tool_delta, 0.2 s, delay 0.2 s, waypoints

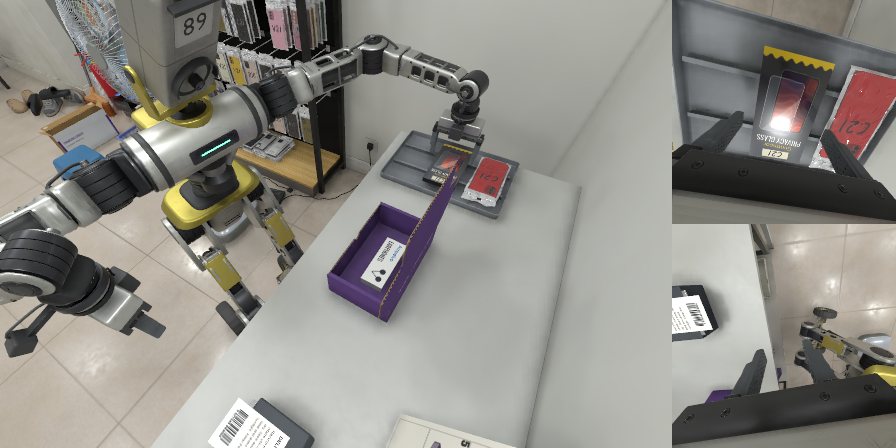R -342 501 200, 5 100 5, -91 2 42, 51. L 317 628 754, 0 100 0, 85 0 -53, 108. Base. Camera 702, -3 78 62, 100 4 0

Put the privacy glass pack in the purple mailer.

R500499500501500499500 L501499510 B500500500
